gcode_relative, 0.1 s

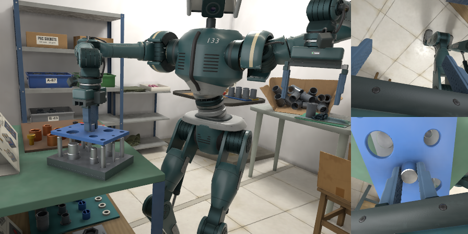R 501 -155 130, 0 0 -100, -96 -27 0, 23. L 294 425 279, 0 0 -100, 0 -100 0, 110. Base. Camera 1037 505 361, -82 -53 -22, -55 83 5

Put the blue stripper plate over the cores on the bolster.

T1 G91 G1 X0.4 Y-0.3 Z-4.8 A0.0 B0.0 C0.0 S0.0
